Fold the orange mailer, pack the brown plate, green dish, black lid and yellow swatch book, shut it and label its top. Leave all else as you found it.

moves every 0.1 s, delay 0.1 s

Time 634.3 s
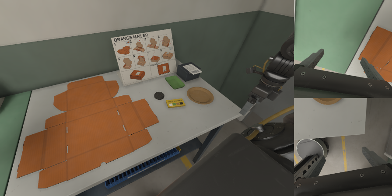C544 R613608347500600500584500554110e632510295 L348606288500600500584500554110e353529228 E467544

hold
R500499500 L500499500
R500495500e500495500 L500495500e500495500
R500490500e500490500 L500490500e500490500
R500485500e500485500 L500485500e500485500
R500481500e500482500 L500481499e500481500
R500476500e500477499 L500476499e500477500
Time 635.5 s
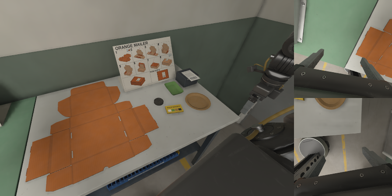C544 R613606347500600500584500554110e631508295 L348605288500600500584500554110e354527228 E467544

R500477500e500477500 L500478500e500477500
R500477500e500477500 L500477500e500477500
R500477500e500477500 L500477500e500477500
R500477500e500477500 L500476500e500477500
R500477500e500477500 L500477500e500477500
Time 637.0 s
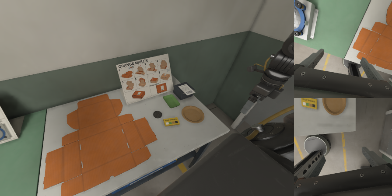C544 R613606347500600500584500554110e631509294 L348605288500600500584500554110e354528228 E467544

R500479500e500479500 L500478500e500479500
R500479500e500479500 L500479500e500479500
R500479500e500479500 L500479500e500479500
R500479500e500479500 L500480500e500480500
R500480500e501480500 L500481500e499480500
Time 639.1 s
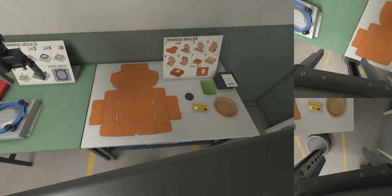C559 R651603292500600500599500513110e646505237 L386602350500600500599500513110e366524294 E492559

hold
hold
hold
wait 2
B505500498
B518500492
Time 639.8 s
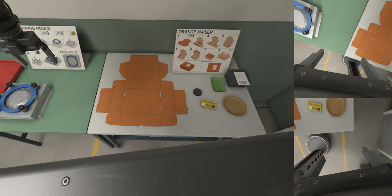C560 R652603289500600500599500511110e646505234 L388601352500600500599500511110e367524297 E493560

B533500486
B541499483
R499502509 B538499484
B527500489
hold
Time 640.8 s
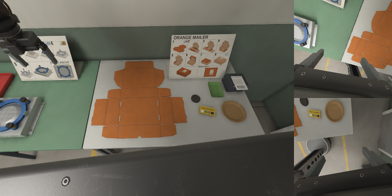C559 R652602290500600501599500511110e646505237 L388600353500600501599500511110e367524300 E493560

hold
hold
L499497494
hold
hold
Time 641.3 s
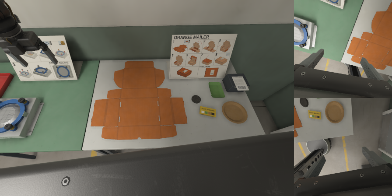C560 R652603289500600500599500511110e646505234 L388601352500600500599500511110e367524297 E493560

R493519513500503503500 L507512506e504500504
R486538525500505506495 L513524510501501500497e507499507
R481550530500506508500 L518531510e510500510
R482549528500507508492 L519529508502501499496e509503510
R482548526500507508500 L518528506
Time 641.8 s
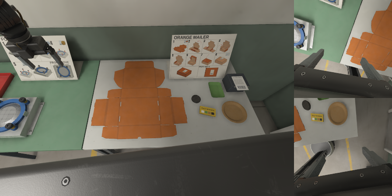C560 R647617296492600500600508505103e653518243 L393610354500600501599500510106e371524299 E493560

R479547526501507507500 L517528506502501499500
R476546527501507507500 L516530507
R473544529500506507500 L516530509502501499497
R472544529499505505500 L516530509502501499500
R470542528498503504497 L517529508
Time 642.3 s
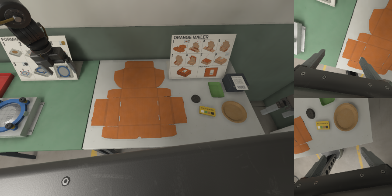C560 R636639310480598502598520494102e657541258 L401624358501600503600498509103e375533306 E493560

R468540527498502503497 L518529507502501500500
R465537527498502502497 L517529506502501500500e511517511
R463536527499502502500 L517529507502501499500e512517511
R462535528499502502500 L516529508502501499496e513517511
R461534527498502502500 L516530508
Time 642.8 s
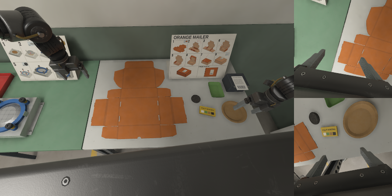C560 R620658324475597500596525489099e652565273 L410638361502600506600497508103e380541312 E493560

R459532527498502502500 L517530507502501500500
R458530528499501501500 L517530507
R458527527500499499500 L517529507502501499497
R455524527500498497500 L517529508502501499500
R453522527501498497500 L517529507502501499500
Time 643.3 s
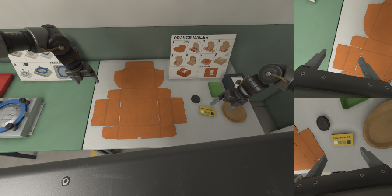C560 R600674337474596497596526488099e639585289 L418653365503600508600497506096e388553316 E493560

R453521527501499497500 L517529508502501500500
R453519527501499497500 L516529507502501500500
R452516528501498497500 L517529508e521520507
R451513528501498496497e457515535 L517529507502501499496e520520507
R451510528503497495500 L517529508
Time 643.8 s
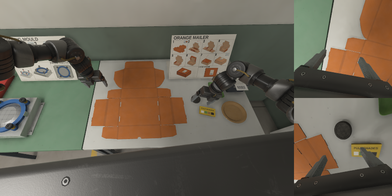C560 R578683351478598498597521491099e620596305 L426667369504599511600496504096e398563320 E493560

R450507529505497495500 L517529508502501499495
R450504529507497494500 L516529507502501500500
R450501530508497494496 L517529506502501500500
R450500529508496494500 L515526505502501500500
R451500528507496494500 L512523504
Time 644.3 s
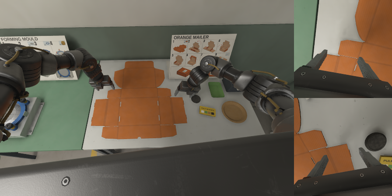C560 R554685365488599506599513497092e599599319 L435681372505599513600495502091e409575321 E493560

R453503526507497494500 L508519503
R460508521506498495500 L506517502
R472516513 L505516500
R485520506502499499497 L504515500
R494516501501500500497 L503510500
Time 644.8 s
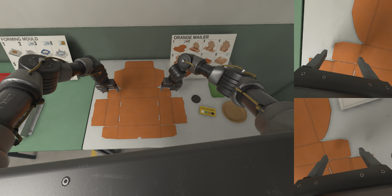C560 R535689375495599514600505502092e579601324 L438691373505599514600495502091e417583320 E493560

R499507500500500500497
R501501500500500500497
L500500499
hold
R500500499
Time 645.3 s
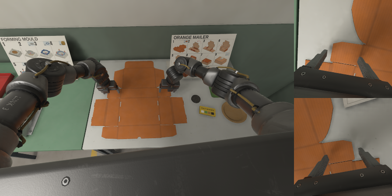C560 R534692376495599514600505502089e578602324 L439692373505599514600495502091e417584319 E493560

hold
hold
R500500500
hold
R499501500 L500501500
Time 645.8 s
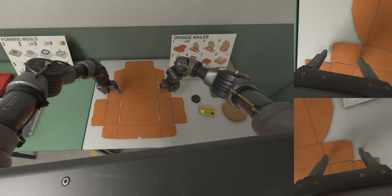C560 R534692375495599514600505502089e578602324 L439692373505599514600495502091e417584319 E493560

R499504500 L501504500
R498509500 L502509500
R497512500 L502512500
R497512500 L502511501
R497507500 L501508500
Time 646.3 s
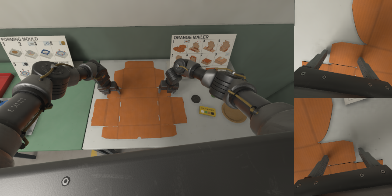C560 R533696375495599514600505502089e575603324 L439696373505599514600495502091e421587318 E493560

R499503500 L501503500
hold
hold
R495503500 L505503500
R491503500 L509503500
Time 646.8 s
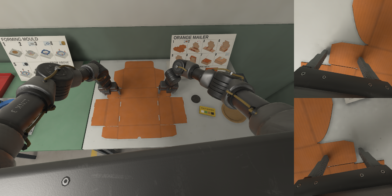C560 R533697376496599514600504502090e574603324 L439697374504599514600496502092e422588319 E493560

R487503500 L512503500
R485502499 L513502500500500498497
R488495500500500503500 L511495501500500497497
R491487500501500504494 L509486501501500496500e484484505
R490476500501500506500e518493502 L511476501502501494493
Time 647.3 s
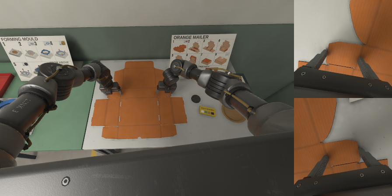C560 R531695375496599514600504502091e573603324 L442695373503599514600496503091e421586319 E493560

R489469499502499508480e521491503 L512470499502501492480
R483463499502499511500 L518465499502501489500
R473462498502499515483 L528463499502501485482
R467466498501500518500 L534467499502500482500
R458475498501500520487 L543475500502500480487
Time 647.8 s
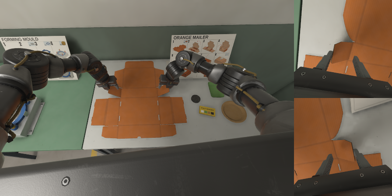C560 R524675377480596518598520502053e583599326 L447675375518596519598481502053e406573322 E493560

R455487498501500518500 L545487500502500481500
R454499498501500515491 L547499500502500484492e500511497
R455512498501501512500 L545512500501499488500e510518497
R460521498501501510500 L541521500501499491500e517523498
R469532498501501506500 L531531500501499494500e522529498
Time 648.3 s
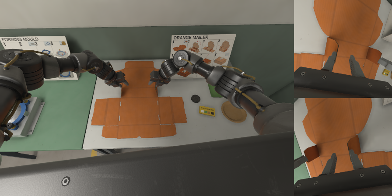C560 R506674376463591521593537502041e580604324 L466674375536591523593463502041e407577320 E493560

R473533501502501503497 L527532502502499497497e525527497
R482532500 L518532501502499500500e526524495
R489530498502501499500 L511531498503499501500e523523495
R495525498502501499500 L505526499e518518495
R497520499502501498500 L503520500502500502500e514514496
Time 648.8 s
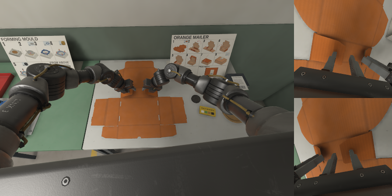C560 R497690375462589524592538502037e570610320 L475691374537589526592461502038e418589318 E493560

R499512500 L501512501
hold
hold
R507484500498499498500 L494484500498500502500
R515465500497499495503 L486465499497500505503
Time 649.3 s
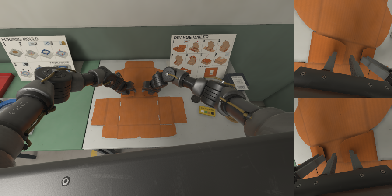C560 R498690374464590524593536502037e569610319 L475691374535590526593464502038e419589318 E493560

R525452500497499492500e521477516 L475452499497501508500
R531455495497499491507e521476515 L469455492496501509506e474457509
R539465487497499490500e526481509 L461464484496501509500e470462504
R545477479497499490514e530489501 L457477476496501509514e467471498
R548494475497499491500e532496495 L454494471496501508500e467484493
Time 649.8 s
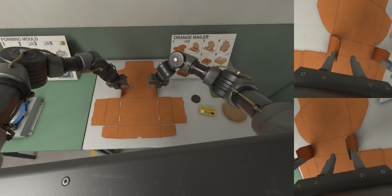C560 R516672369478596520598522502059e581601324 L457672368521596521598478502059e405571321 E493560

R549507474496499492513e533497492 L453507470495501508513e471493491
R549517472495499493500e532498491 L453517469495501507500e474501489
R548519473495499493512e531494493 L455519470495501507512e477504489
R547521473495499493500e529495491 L455521470495501506500e478505488
R545521474495500493507 L456521471495500506506
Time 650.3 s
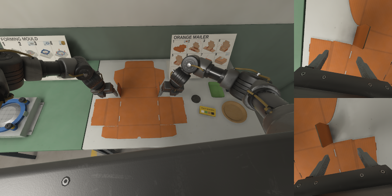C560 R537679357489598513599511502083e597599319 L437679355511599513599489502084e392571315 E493560

R539522475496500495500 L462522473496500505500
R532522477497500496500 L470522476497500504500
R523521481 L479520480e486517486
R517520483 L484520482499500501500e488518486
R513520485 L488520484
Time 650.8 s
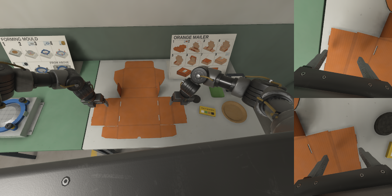C560 R551689346494599509600506502090e606603312 L423689344505599509600494502090e384577309 E493560

R510518486 L490519485
R507513490 L494513490
hold
hold
L500500500
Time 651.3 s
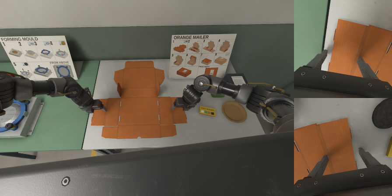C560 R554694343494599509600505502090e608605308 L420694340505599509600494502090e382581306 E493560

hold
hold
hold
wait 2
R497506501 L503506501
R494511501 L505511502
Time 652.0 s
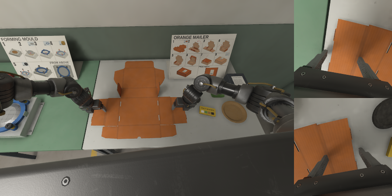C560 R554694343494599509600506502090e608605308 L420694340505599509600494502090e383581306 E493560

R491510500 L509510502
R490504500 L510504501
R485504499 L514504501500501499500
R484502500 L516502501
R486495500 L513495501
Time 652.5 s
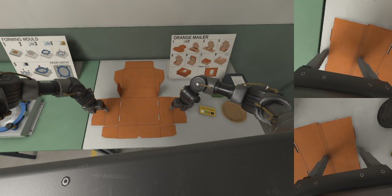C560 R550697343497600509600503502092e604607310 L423697340502600509600497502091e387583308 E493560

R488485500500500505495 L512485501500500495496
R486474500500500507500 L514474502500500493500
R483467499500500509489 L518467501500500490490e485479499
R476465499499500511500e507488506 L525466501501501489500
R469469499499500512493e503491506 L532469501501501488493
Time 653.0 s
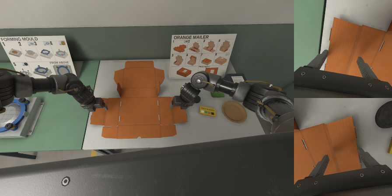C560 R548687343493599509600507502086e607602312 L425686341507599509600493503087e381575308 E493560

R463476499499500511500e497496506 L538476501500501489500
R458484499500500511500 L542484501500500489500
R456493499500500510500 L544494502500500490500
R458501499499500508500 L541502502500500491500
R472506499 L528506501
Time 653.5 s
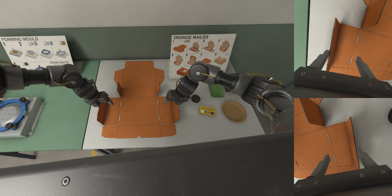C560 R532675344481598509598519502080e600602317 L441675342518598510598482502080e384573312 E493560

hold
R498506500500500503500
hold
L500506500
hold
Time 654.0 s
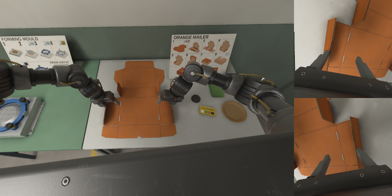C560 R527675343478597509598522502079e599602317 L446675341521597510598478502079e385574312 E493560

R505498500e509493500 L495498500
R513483500500500502500e519480504 L486483500500500498500
R507479500502492503496e517480504 L486478494501504498497
R488487500506479503500e502491505 L495486483504511501500
R469502498509468503491e486504505 L506500472507518504496
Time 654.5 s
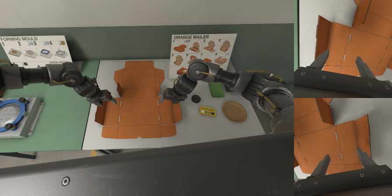C560 R530670342475597509597524509078e603597317 L442670339523597509597477499077e380569308 E493560

R461509500511463503500e479508506 L510507469508521505500
R461512503512462503500e477507506 L510508471508521505500
R462514506512462503500 L510508471507520506500
R464515508512463502500 L511507470507520506496
R466517509512463502500 L511507469508520505500e508509502
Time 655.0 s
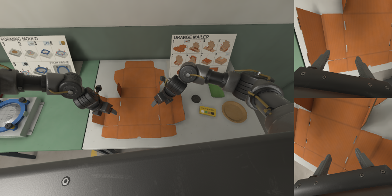C560 R510676344465593508568519571071e592600321 L447673324518597516591489461072e381572308 E493560

R466518510512462503500 L511507470508521505500
R466519511511462503500 L512507471508521505500
R468518512511463503500 L514508473507520506497
R472518512512464502500 L516508473507520506500
R477519512510471502500 L518508474508520506500
